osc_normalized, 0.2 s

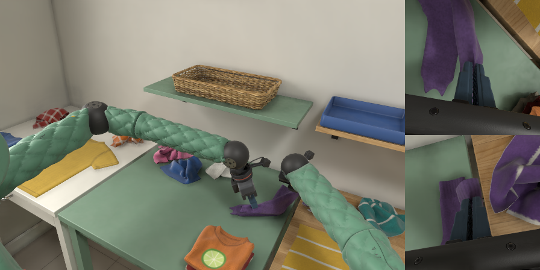R 931 -420 885, 64 0 -77, 0 -100 0, 4. L 752 -318 887, 20 -33 -92, -85 -53 0, 4. Base. Camera -31 -546 1558, 77 43 -46, 50 -87 3

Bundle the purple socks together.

[0.021, 0.013, -0.083, 0.000, 0.023, 0.001, 0.89, 0.023, 0.013, -0.085, 0.000, 0.000, 0.000, 0.89, 0.000, 0.000, 0.000]
